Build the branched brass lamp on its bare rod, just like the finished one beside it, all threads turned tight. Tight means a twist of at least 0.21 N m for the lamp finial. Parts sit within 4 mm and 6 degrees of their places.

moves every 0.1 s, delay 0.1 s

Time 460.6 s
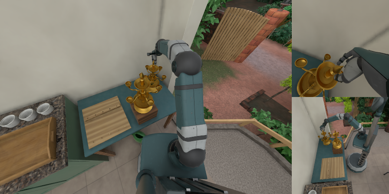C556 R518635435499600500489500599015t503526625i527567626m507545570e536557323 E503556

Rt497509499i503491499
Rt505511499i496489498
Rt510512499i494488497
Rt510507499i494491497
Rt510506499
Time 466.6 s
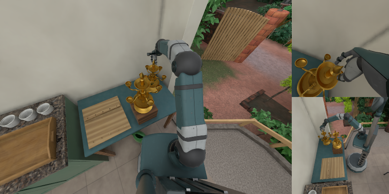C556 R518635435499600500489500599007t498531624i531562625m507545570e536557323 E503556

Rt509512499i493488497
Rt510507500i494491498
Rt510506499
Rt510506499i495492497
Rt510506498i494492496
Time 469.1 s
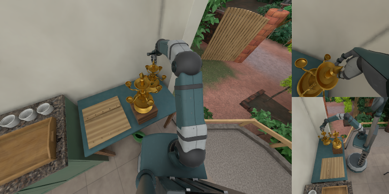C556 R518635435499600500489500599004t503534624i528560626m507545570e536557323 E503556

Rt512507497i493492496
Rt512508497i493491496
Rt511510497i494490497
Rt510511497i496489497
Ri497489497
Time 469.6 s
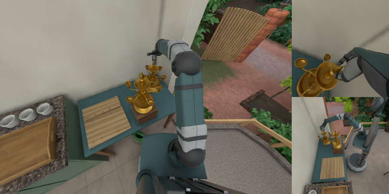C556 R518635435499600500489500599011t512529624i518564625m507545570e535557323 E503556

Rt503498500i498502500
Rt501495500i499505500
Rt499496500i501505500
Rt494498500i506502500
Rt488502500i512497500
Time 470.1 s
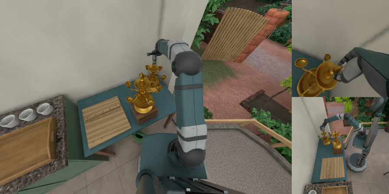C556 R518635435499600500489500599018t513524624i517569626m507545570e536557323 E503556

Rt485506500i514493500
Rt489508499i510492499
Rt497509499i503492499
Rt505511499i496490498
Rt509512499i493488497
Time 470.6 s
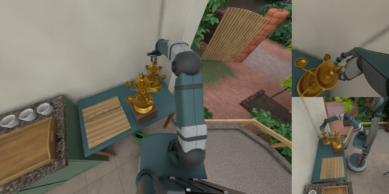C556 R518635435499600500489500599003t501534624i530559625m507545570e536557323 E503556

Rt509507500i494491498
Rt510506499i495492497
R501501500i495492497
Rt511506498i494492496
Rt511507498i493492496
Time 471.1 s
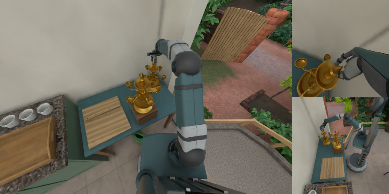C556 R518635435499600500489500599004t503533624i527560626m507545570e536557323 E503556

Rt512508497i493491496
Rt511509497i494491496
Rt510511497i495490497
Rt509512497
Rt504499500i498501500
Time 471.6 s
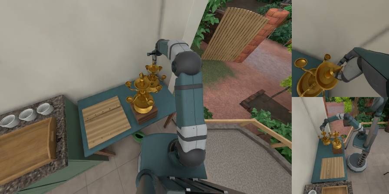C556 R518635435499600500489500599011t513529624i517564625m507545570e535557323 E503556

Rt502496500i499504500
Rt501495500i500504500
Rt497497500i504503500
Rt490500500i510499500
Rt485505500i514495500
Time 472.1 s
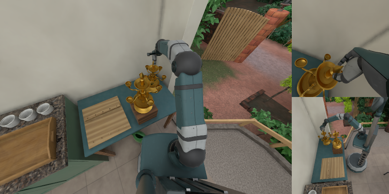C556 R518635435499600500489500599018t511524624i520569626m507545570e536557323 E503556

Rt486508500i513493500
Rt493509499i506492499
Rt502510499i498490498
Rt508512499i493488497
Rt511508500
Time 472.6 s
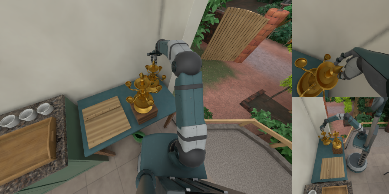C556 R518635435499600500489500599002t501535624i530559625m507545570e536557323 E503556

hold
Rt510506499i495492497
Rt511506499i494492497
Rt511506498i493492497
Rt512507497i493492496
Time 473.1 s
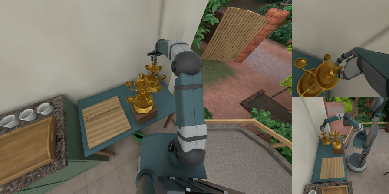C556 R518635435499600500489500599005t504533624i527561626m507545570e536557323 E503556

Rt512508497i493491496
Rt512510497i494490496
hold
Rt505499500i497501500
Rt503497499i498503500
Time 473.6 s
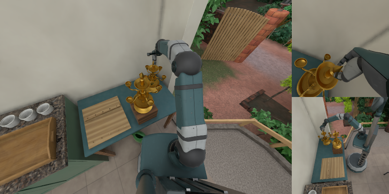C556 R518635435499600500489500599012t513528625i516565625m507545570e535557323 E503556

Rt502495500i499505500
Rt499497500i501503500
Rt492499500i507501500
Rt487503500i513497500
Rt485507500i514493500
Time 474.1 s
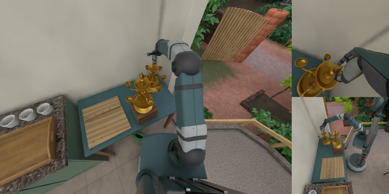C556 R518635435499600500489500599017t510524624i520569626m507545570e536557323 E503556

Rt490508500i509492500
Rt499510500i501491499
Rt507512499i495489498
Rt510512498i493488496
Rt510506499i495491497
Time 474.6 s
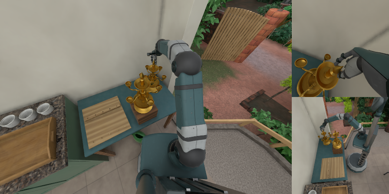C556 R518635435499600500489500599001t501535624i529559626m507545570e536557323 E503556

Ri495492497
Rt510506499i495492497
Rt510506499i494492497
Rt511507498i494492496
Ri494492496
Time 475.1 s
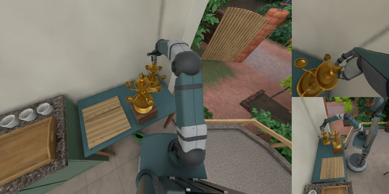C556 R518635435499600500489500599006t504532624i526561626m507545570e536557323 E503556

Rt511509497i495491496
Ri496490496
Rt509510497i497490497
Rt502498500i499502500
Rt500495500i500504500
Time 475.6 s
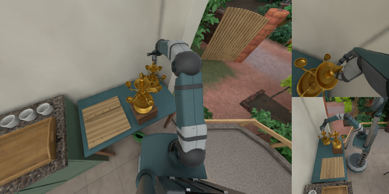C556 R518635435499600500489500599010t510529624i520564625m507545570e535557323 E503556

Ri501504500
Rt496498500i504502500
Rt492502500i508498500
Rt489505500i510495500
Rt491506500i508494500
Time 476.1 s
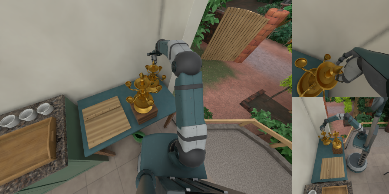C556 R518635435499600500489500599015t504526624i526567626m507545570e536557323 E503556

Rt498508500i503493499
Rt505510499i496490498
Rt510512499i493488497
Rt510507500i494491498
Rt509506500
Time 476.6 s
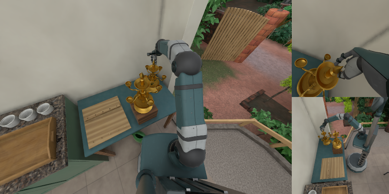C556 R518635435499600500489500599002t501535624i529559625m507545570e536557323 E503556

hold
hold
Rt509506499
Ri495491497
hold
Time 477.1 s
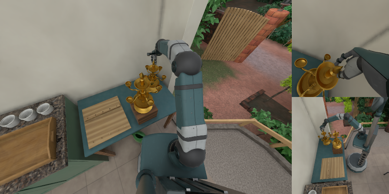C556 R518635435499600500489500599003t503534624i528560626m507545570e536557323 E503556

Ri495491497
Ri496491497
Rt506510498i497490496
Rt502505499i499495498
Rt498499500i503501499
Rt497496500i503503500
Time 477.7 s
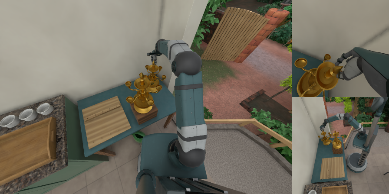C556 R518635435499600500489500599005t503533624i527561626m507545570e536557323 E503556

Rt500494500i500504500
Rt506493500i494506500
R500500500t511494500i489506500
Rt512496500i488504500
Rt499501500i501499500
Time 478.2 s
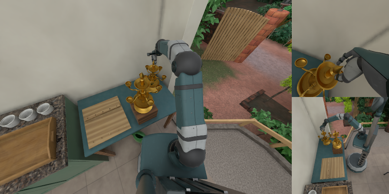C556 R518635435499600500489500599017t511524624i519569626m507545570e536557323 E503556

Rt502500500i497501500m500499504
Rt503499500i497501500m499499505
hold
R500501500500499500500t503499500
R499502500500499499500
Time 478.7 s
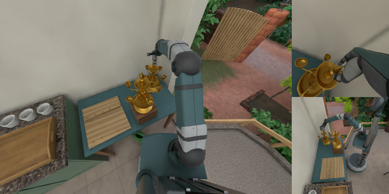C556 R518635435499600500489500599018t514524624i516570626m506543574e536557323 E503556

R499502500500499499500
hold
hold
Rt500504500i500495500
Rt500505500i500494500
Rt500505500i500494500
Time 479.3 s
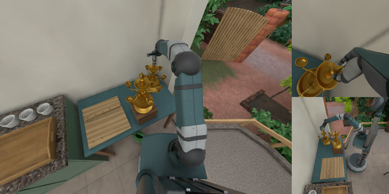C556 R518636435500600500488500599017t515524624i515569626m506543575e535557323 E503556

Rt500501500i500498500
Rt501505499i501493498m500500499
Rt501511497i502487496m500500497
Rt501516495i502483494
Rm500500497
Rt501516495i502484495m500500497
Rm500500497
Rm500500497
hold
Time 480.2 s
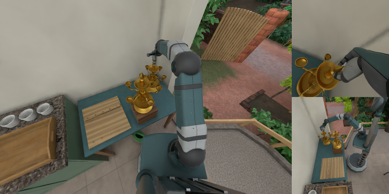C556 R518636435500600500488500599011t515528624i515564625m506544568e535557323 E503556

Rm500500497
hold
Rm500500497
hold
Rm500501497
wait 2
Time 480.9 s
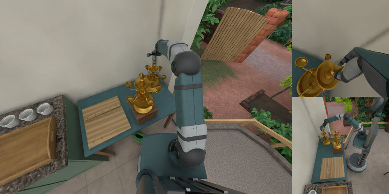C556 R518636435500600500488500599012t515528624i515565625m506544564e535557323 E503556

hold
Rt501511497i502489497m500500501
Rt500498500i500502500m500500502
Rt499495500i501505500m500500503
Rt494497500i505503500m500500503
Rt488501500i511499500m500500503
Rt485506500i514494500
Rt488508500i511492500
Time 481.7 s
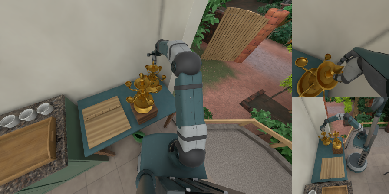C556 R518636435500600500488500599016t506525624i524567626m506545567e535557323 E503556

Rt497510500i503491499m500500501
Rt507513499i496487497
Rt513516498i492484495m500500501
Rt514510499i493488496
Rm500500501
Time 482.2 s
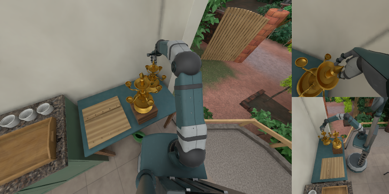C556 R518636435500600500488500599002t501535624i530558625m506545568e535557323 E503556

Rt514510498i493488495
Rt514511496i493488494
Rt514512496i492487494
Rt515514495m500500501
Rt514515495i494485494
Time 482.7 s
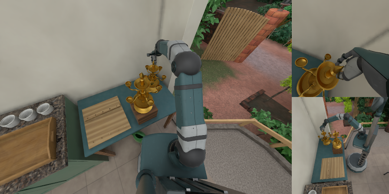C556 R518636435500600500488500599007t505531624i524561626m506545569e535557323 E503556

Rt513517494i496484494
Rt511518494
Rt504500499i498501500
Rt502497499i499504500
Rt501496500i499505500
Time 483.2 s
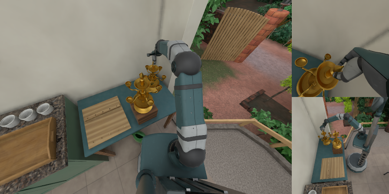C556 R518636435500600500488500599013t515527624i515565626m506545570e535557323 E503556

Rt497497500i502503500
Rt490500500i509500500
Rt484504500i514495500
Rt485508500i515493500
Rt492509500i507492499
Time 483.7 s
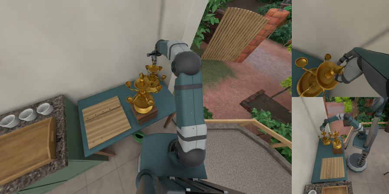C556 R518636435500600500488500599016t507525624i524567626m506545570e535557323 E503556

Rt503512500i498489498
Rt511515498i492485495
Rt512515497i492485495
Rt514509499i494488496
Rt515509499i494488496
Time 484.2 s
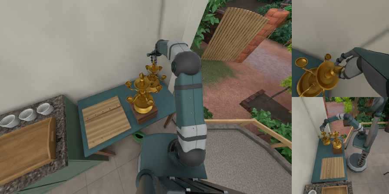C556 R518636435500600500488500599002t501535624i528559625m506545570e535557323 E503556

Rt515510498i493488495
Rt514512496
Rt514513495i493487494
Rt514515495i494486494
Rt513516494i494485494
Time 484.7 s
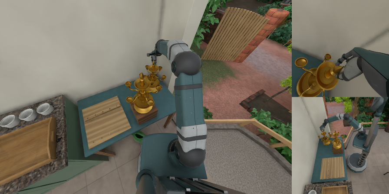C556 R518636435500600500488500599009t508529624i522562626m506545570e535557323 E503556

Rt511518494
Rt509518494
Rt503498499i499503500
Rt501496499i499505500
Rt499496500i500505500
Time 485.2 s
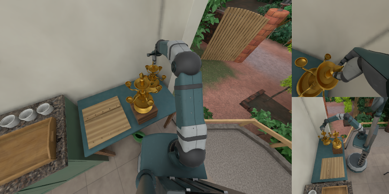C556 R518636435500600500488500599012t516527624i515565625m506545570e535557323 E503556

Rt492498500i506502500
Rt486502500i513498500
Rt484507500i516493500
Rt489509500i511492500
Rt499511500i502490499
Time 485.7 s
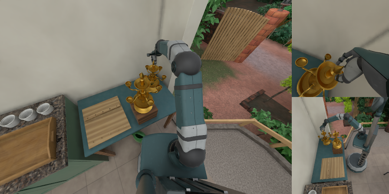C556 R518636435500600500488500599012t501527624i530565626m506545570e535557323 E503556

Rt508514499i494486497
Rt512515498i491484495
Rt514510499i493488496
hold
Rt514510498i493488495
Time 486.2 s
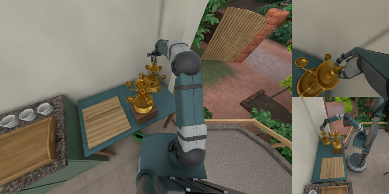C556 R518636435500600500488500599002t501534624i528558626m506545570e535557323 E503556

Rt514511496
Rt514512496i492487494
Rt514514495
Rt514516495i495485494
Rt512517494i496484494
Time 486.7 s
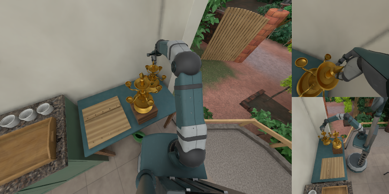C556 R517636435500600500488500599010t508529625i521563626m506545570e535557323 E503556

Rt511518494
Rt504499499i497501499
Rt503496500i500505500
Rt501496500
Rt496497500i504503500
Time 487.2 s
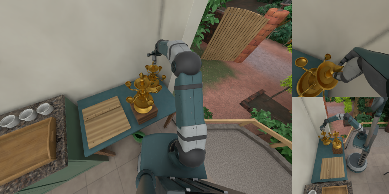C556 R518636435500600500488500599015t516526624i515566625m506545570e535557323 E503556

Rt488501500i510499500
Rt484505500i515495500
Rt485508500i513492500
Rt494510500i505491499
Rt505513499i497488497
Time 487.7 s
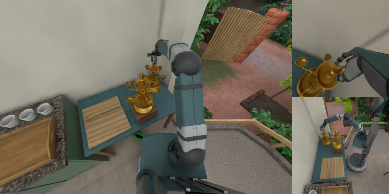C556 R518636435500600500488500599010t499529625i531563626m506545570e535557323 E503556

Rt512516498i492484495
Rt515510499i493488496
Ri493488496
Rt514509498i493488495
Rt514511497i493488495
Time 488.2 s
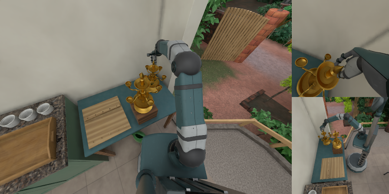C556 R518636435500600500488500599004t503533625i528559626m506545570e535557323 E503556

Rt514512496i493487494
Rt514514495i493487494
Rt514515495i493486494
Rt514516494
hold
